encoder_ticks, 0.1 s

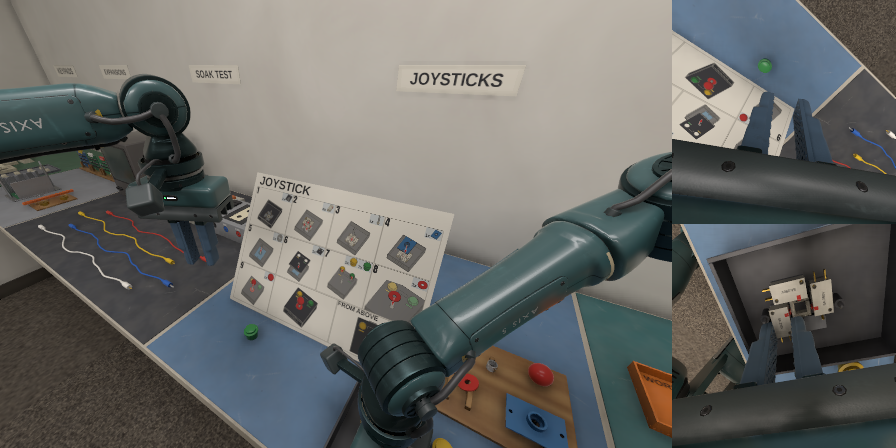R joints 104 21 -115 133 -93 66 51, 258 -57 31, -1 0 -100, 86 -51 -1, 16. L joints 120 45 -105 102 -68 93 -130, 442 203 226, 0 1 -100, 9 100 1, 21. Torso joints 343. Base. Camera 119 0 473, 86 0 -51, 0 -100 0
3234,2283,735,3567,986,2797,2626,16,3418,2559,858,3204,1274,3111,563,21,343,0,0,2048

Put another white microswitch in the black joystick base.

3230,2281,732,3565,981,2795,2628,26,3418,2559,858,3202,1274,3112,562,21,343,0,0,2048
